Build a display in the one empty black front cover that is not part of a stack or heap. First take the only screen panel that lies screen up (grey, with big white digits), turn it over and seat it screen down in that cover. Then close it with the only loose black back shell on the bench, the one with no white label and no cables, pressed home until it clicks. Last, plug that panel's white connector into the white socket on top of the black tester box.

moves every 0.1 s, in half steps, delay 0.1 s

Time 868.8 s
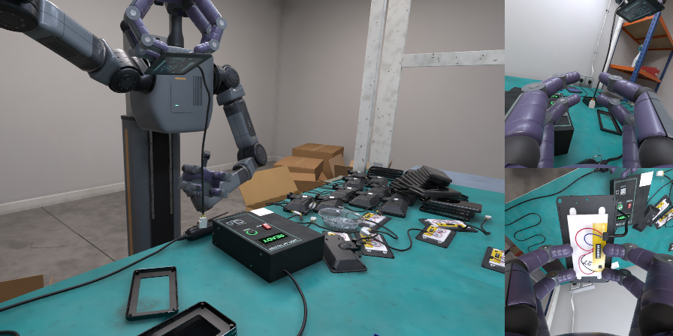C512 R470488389513598487586495551043t522468656i522530656m478530656r478468656e369454438 L478554440531474408406475476030t522525676i522476676m478475676r478524676e508566594

Le549466464
Le546466464
Le543464461
Le542460460
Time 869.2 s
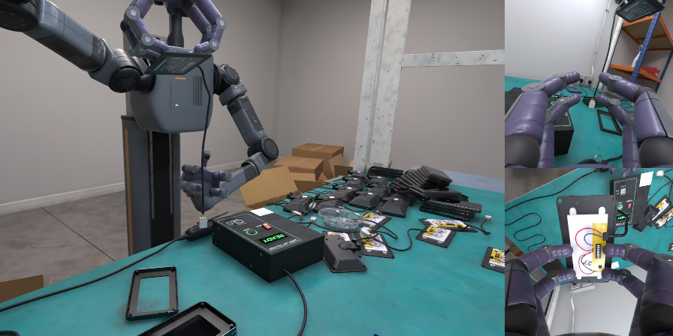C512 R470488389513598487586495551043t522468656i522530656m478530656r478468656e369454438 L478554440531474408406475476030t522525676i522476676m478475676r478524676e519558586

Le538458458
Le535456458
Le531454456
Le528452456
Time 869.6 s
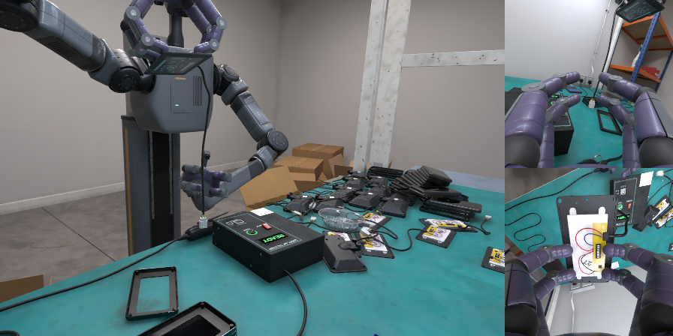C512 R470488389513598487586495551043t522468656i522530656m478530656r478468656e369454438 L478554440531474408406475476030t522525676i522476676m478475676r478524676e528549577

Le524450455
Le521448454
L499498499e517446453
Le514446453
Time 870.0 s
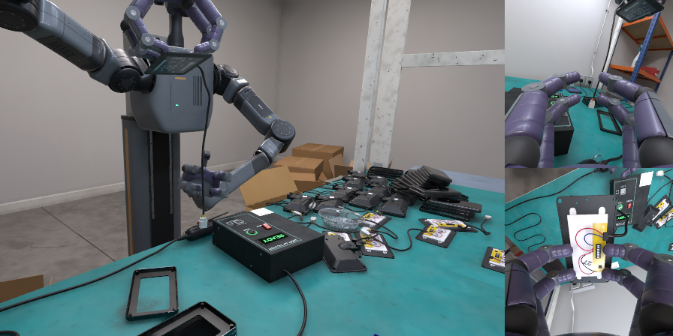C512 R470488389513598487586495551043t522468656i522530656m478530656r478468656e369454438 L478554440531474408406475476030t522525676i522476676m478475676r478524676e533538567

Le508456461
hold
hold
R500498503
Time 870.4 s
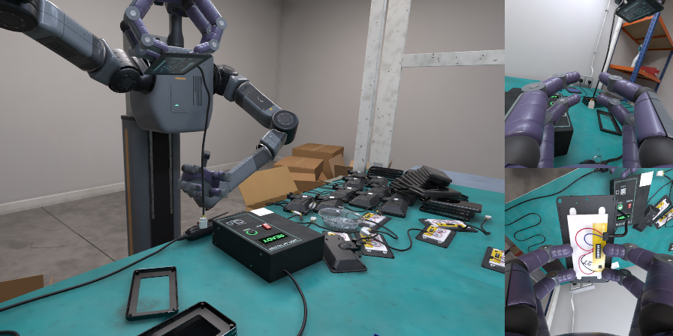C512 R470488389513598487586495551043t522468656i522530656m478530656r478468656e369454438 L478554440531474408406475476030t522525676i522476676m478475676r478524676e535529560

hold
hold
hold
L494508481512498495500
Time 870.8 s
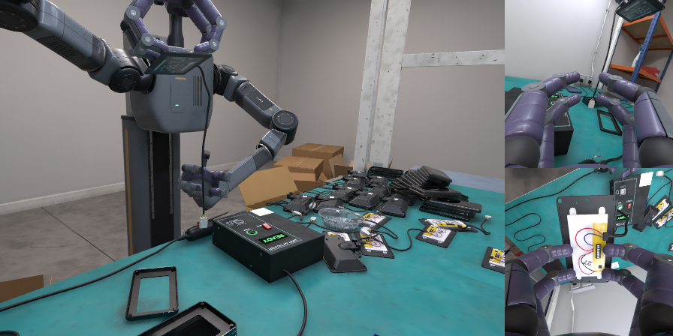C512 R470488389513598487586495551043t522468656i522530656m478530656r478468656e369454438 L478554440531474408406475475030t522525676i522476676m478475676r478524676e535530560

L488518460526494490500
L486522451530492489500
L486522451530492489500
L484522452530492489500e474494465
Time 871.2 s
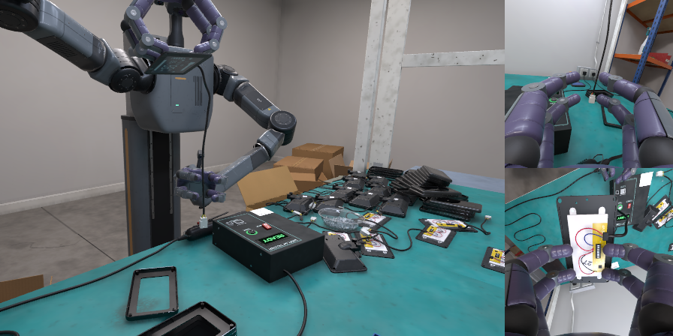C512 R470488389513598487586495551043t522468656i522530656m478530656r478468656e369454438 L476558433533486407406485469030t522525676i522476676m478475676r478524676e532530556

L487520453529494490500
L497512455519496494500
L508504461509498498500
L512502465
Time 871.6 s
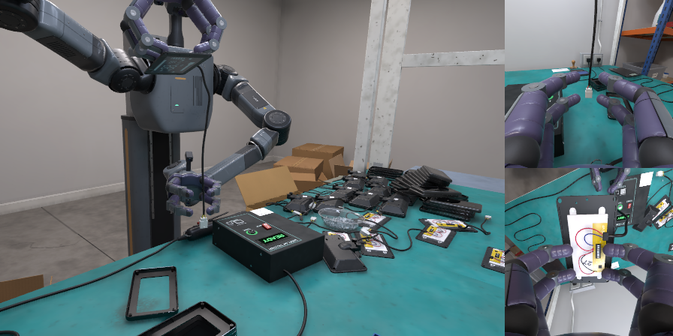C512 R470488389513598487586495551043t522468656i522530656m478530656r478468656e369454438 L474562422537501407407498463030t522525676i522476676m478475676r478524676e527529549

L514500468
L511498474
L508498479
L505500490
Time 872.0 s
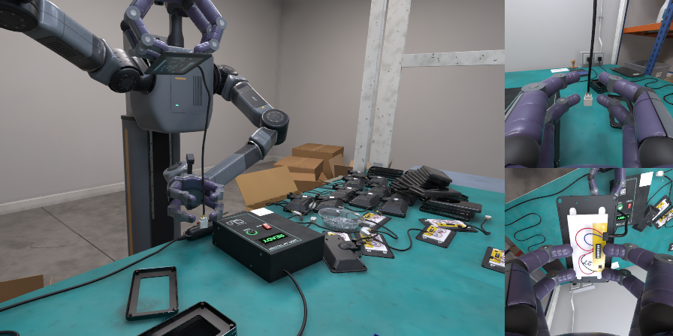C512 R470488389513598487586495551043t522468656i522530656m478530656r478468656e369454438 L477563415538502407407498462030t522525676i522476676m478475676r478524676e525528547

L501500499
hold
L500500500
Lt500495500i500505500m500504500r500496500
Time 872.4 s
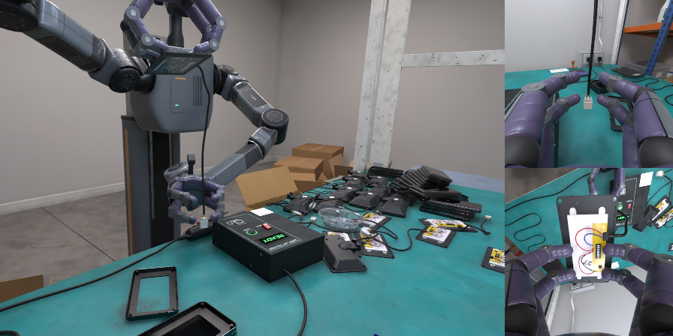C512 R470488389513598487586495551043t522468656i522530656m478530656r478468656e369454438 L478563414537502407407498462030t522525676i522476676m478475676r478524676e525528546

Lt500494500m500505500r500495500
Lt500494500i500506500m500505500r500495500
Lt500494500i500506500m500505500r500495500
Lt500494500i500506500m500505500r500495500
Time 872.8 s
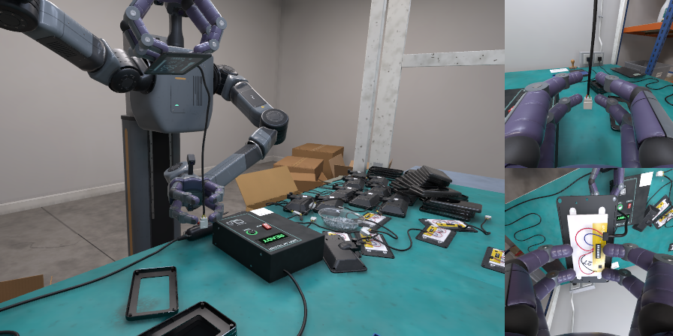C512 R470488389513598487586495551043t522468656i522530656m478530656r478468656e369454438 L478563413537502407407498462019t522519676i522481676m478480676r478520676e524528546

Lt500494500i500506500m500505500r500495500
Lt500494500i500506500m500505500r500495500
Lt500494500i500506500m500501500r500499500
Lt500494500i500506500
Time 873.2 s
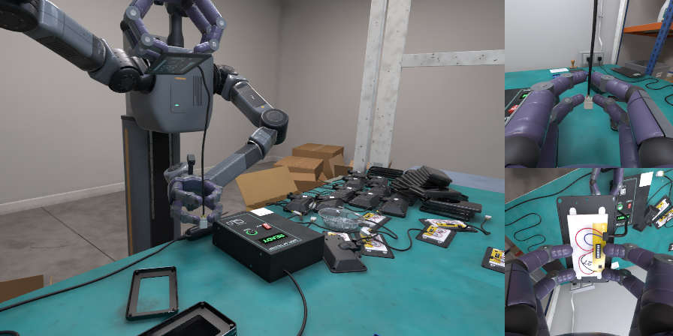C512 R470488389513598487586495551043t522468656i522530656m478530656r478468656e369454438 L478563413537502407407498462004t522511676i522488676m478483677r478516677e524528546

Lt500494499i500506499m500500499
Lt500493499i500507499
Lt500496498i500504498m500503499r500497499
Lt500485493i500520490m500519492r500481492
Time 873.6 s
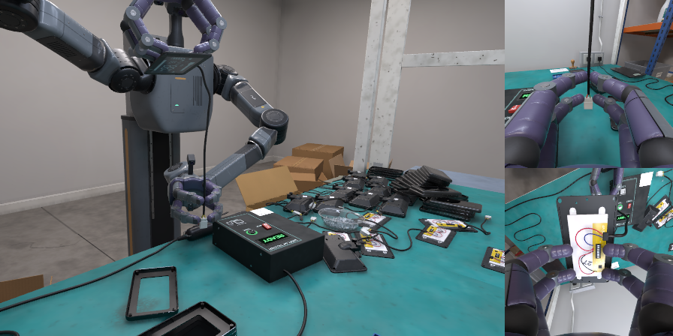C512 R470488389513598487586495551043t522468656i522530656m478530656r478468656e369454438 L478563413537502407407498462001t522509678i522489678m478483676r478517677e524528546

Lt500474485i500537478m500536482r500465481
Lt500466479i500547468m500545472r500455472
Lm500544473
Li500544470
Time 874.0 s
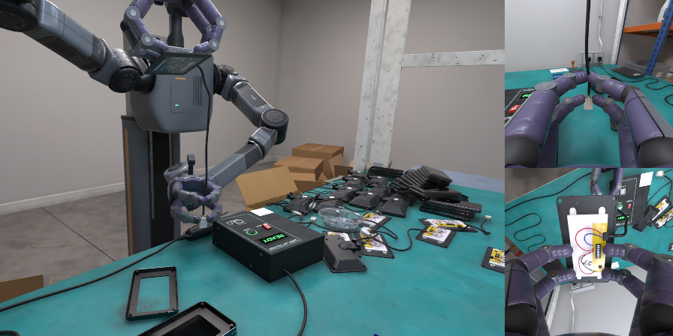C512 R470488389513598487586495551043t522468656i522530656m478530656r478468656e369454438 L478563413537502407407498462000t521505675i522492676m478486675r478514675e524528546

Lt501471482
hold
R501506499 L498500504
R507540493504504502500 L492504521
R514578485505510503500 L485510537499500499500
R518596481505510503500 L483514544
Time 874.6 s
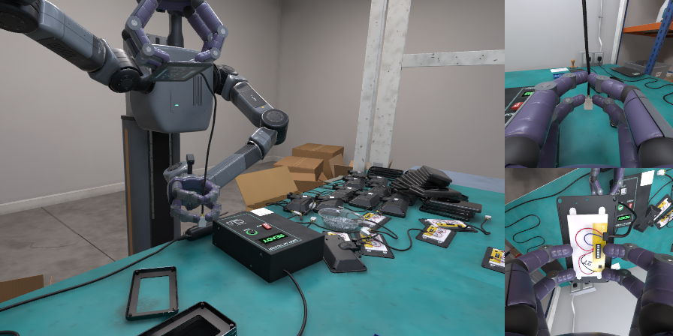C512 R471494388512599489587495549043t522468656i522530656m478530656r478468656e369455438 L476563417537502407407498463000t521504675i522491676m478486675r478514675e525528547

R518596481505510503500 L485512546499498499500
R515596484504510504500 L483510544499498496500
R515596484504510504500 L484510542
R515596487505510503500e522530486 L491506526
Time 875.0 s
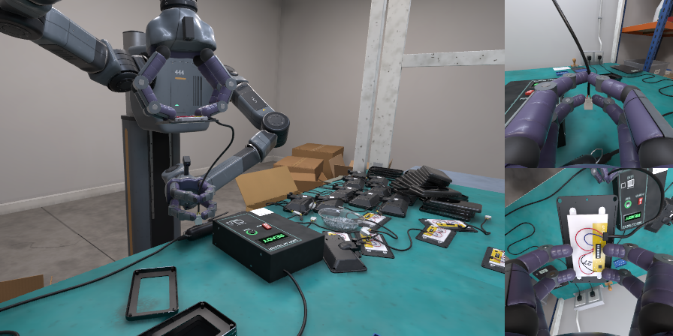C512 R475515384507599492591497541043t522468656i522530656m478530656r478468656e374459435 L473566426538500407407500462000t521504675i522491676m478486675r478514675e526531550

R516596488504510502500e524536484 L497502508
R516598491504510502500
R514598495504510504500
R513596496504510504500
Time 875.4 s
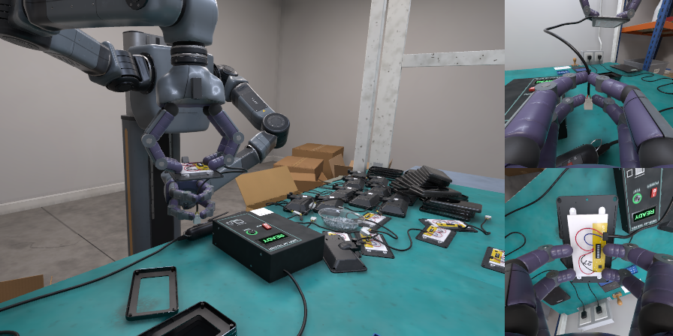C512 R478537382504600496594498534043t522468656i522530656m478530656r478468656e379466432 L472567428538500408408500462000t521504675i522491676m478486675r478514675e526532551

R514596498504510502500
R510594496504510502500
R506592497504508502500e529520493 L500500500
R499586496501506501500
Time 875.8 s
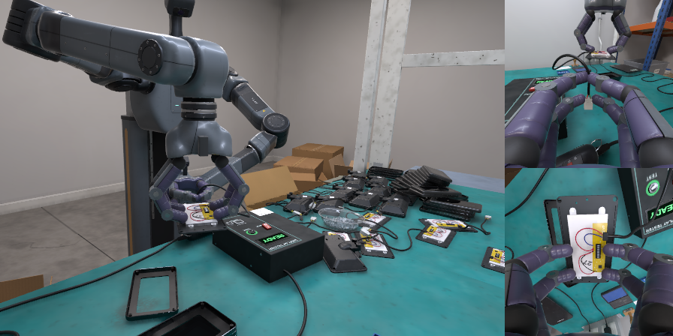C512 R481558381501600499596499527043t522468656i522530656m478530656r478468656e387472430 L472567428538500408408500462000t521504675i522491676m478486675r478514675e526532551

R490578495500504500500
R480572496e496534496
R476562494e489536497
R483538496e490526498
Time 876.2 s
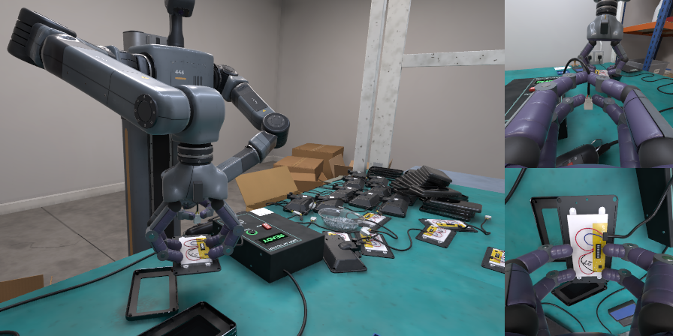C512 R478576380500600500597500524043t522468656i522530656m478530656r478468656e389477429 L472567428538500408408500462000t521504675i522491676m478486675r478514675e526532551

R494512500500500500500e497506500
hold
hold
Rm500486493
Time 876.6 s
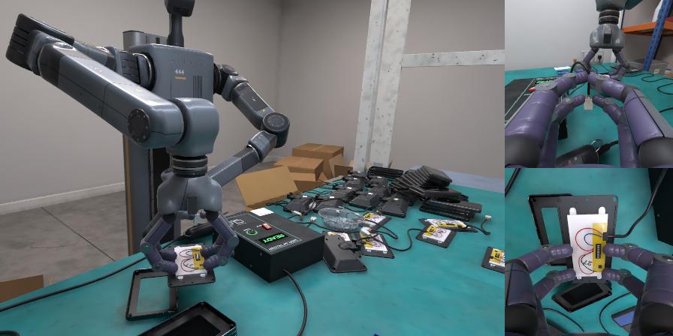C512 R477579380500600500597500524043t522468656i522530656m478530656r478468656e388480429 L472567428538500408408500462000t521504675i522491676m478486675r478514675e526532551

hold
hold
hold
hold
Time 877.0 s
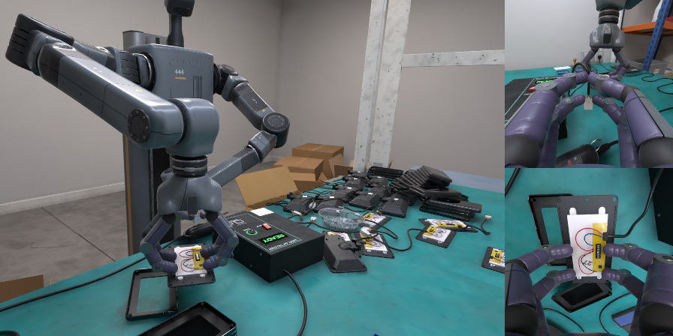C512 R477579380500600500597500524043t522468656i522530656m478530656r478468656e388480429 L472567428538500408408500462000t521504675i522491676m478486675r478514675e526532551

hold
R476508497
R449520494
R435524494
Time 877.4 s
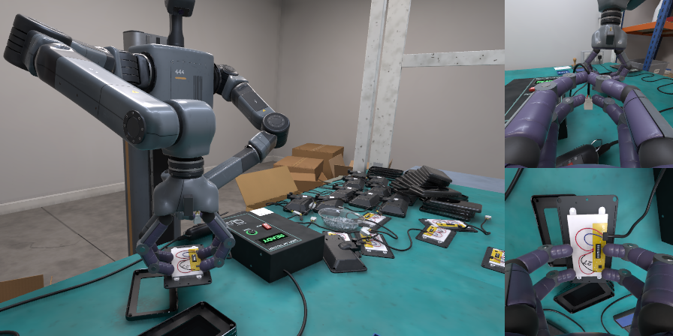C512 R473580380500600500597500524043t522468656i522530656m478530656r478468656e387480429 L472567428538500408408500462000t521504675i522491676m478486675r478514675e526532551

R439524495
R453526496499500501500
R469530498
R483530499
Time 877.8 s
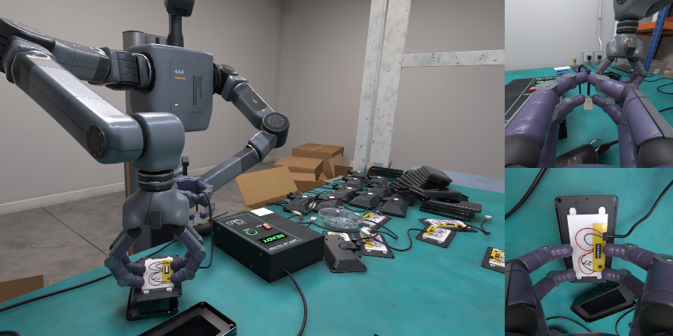C512 R462586378500600499597500524043t522468656i522530656m478530656r478468656e378482430 L472567428538500408408500462000t521504675i522491676m478486675r478514675e526532551

R493526501
R500514500
hold
hold
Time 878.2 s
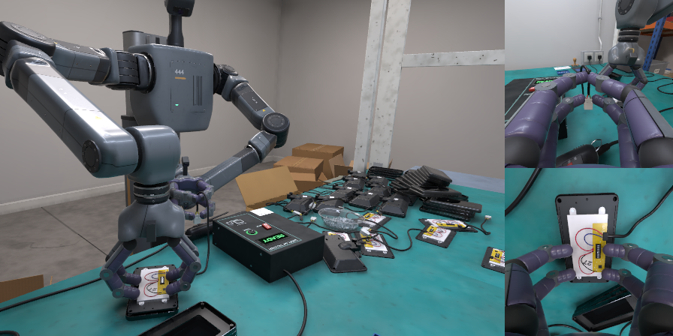C512 R460591378499600500597501524043t522468656i522530656m478530656r478468656e377484430 L472567428538500408408500462000t521504675i522491676m478486675r478514675e526532551

hold
hold
R499502501
R499504501
R499506501
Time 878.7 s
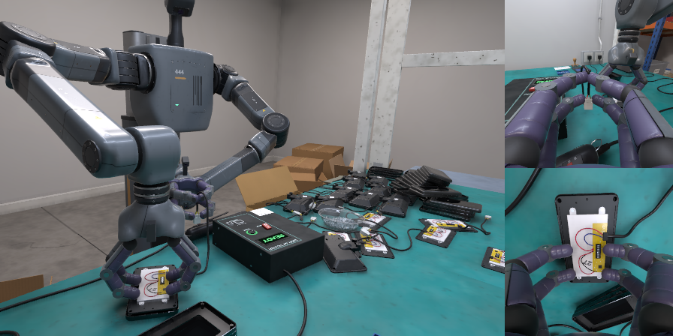C512 R460591378499600500597501524043t522468656i522530656m478530656r478468656e377484430 L472567428538500408408500462000t521504675i522491676m478486675r478514675e526532551

R500506500
R500508500
R500510500
hold
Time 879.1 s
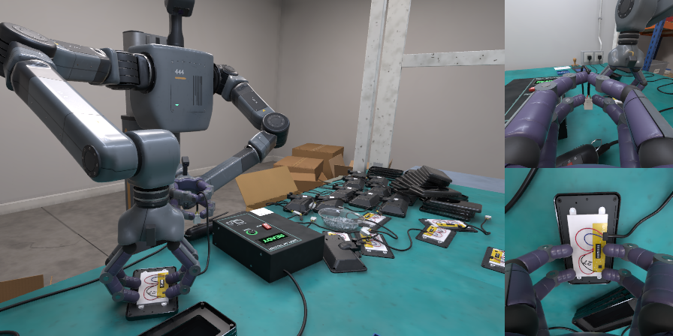C512 R460593378499600500597501524043t522468656i522530656m478530656r478468656e378484430 L472567428538500408408500462000t521504675i522491676m478486675r478514675e526532551

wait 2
Rt500508495i500491498m500489495r500510497
R500496500t500503498i500497499m500496498r500503499
R500490500t500499501i500501500m500501500r500499500
R500484500
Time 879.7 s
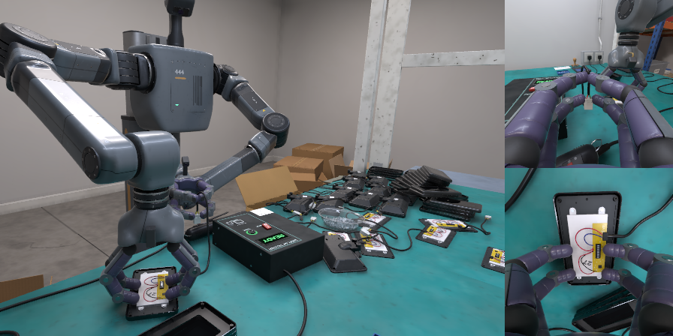C512 R460593378499600500597501524044t522467656i522531656m478530656r478468656e378484430 L472567428538500408408500462000t521504675i522491676m478486675r478514675e526532551

hold
Rt500501499i500502500m500503500r500499500
hold
Rt500504499i500495500m500495500r500505500
Rt500505500i500495500m500495500
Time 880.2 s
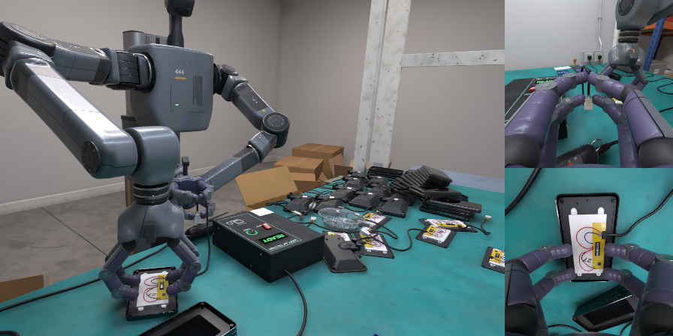C512 R460591378500600500597501524045t522467656i522532656m478532656r478467656e377484430 L472567428538500408408500462000t521504675i522491676m478486675r478514675e526532551

Rt500505500r500505500
R501498501t500504500i500495500m500496500r500505500
Rr500504500
Rt500502500m500497500
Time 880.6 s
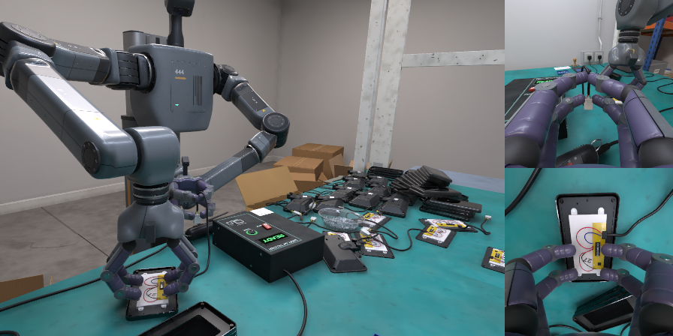C512 R460591378499600500597501524035t522473656i522527656m478527656r478472656e377484430 L472567428538500408408500462000t521504675i522491676m478486675r478514675e526532551

Rt500498500i500499500m500499500
Rt500501498i500495498m500495498r500505498
Rt500502500i500500501m500499500r500501500
Rt500504499i500496498m500496498r500505498
R500504500t500501501i500502501m500502501r500498501
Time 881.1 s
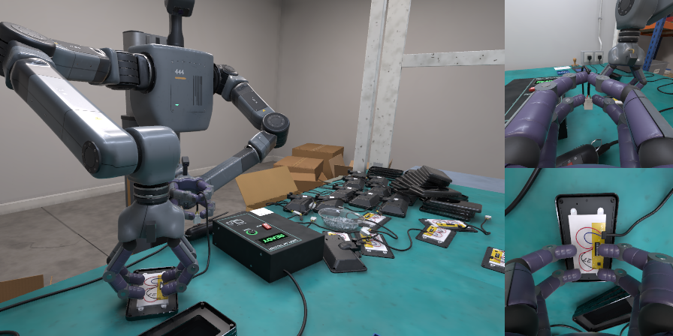C512 R460591378499600500597501524028t522475655i522522655m478522655r478478655e377484430 L472567428538500408408500462000t521504675i522491676m478486675r478514675e526532551

R500512500
R499518501
R499522501
R497522500500500500500i500503502
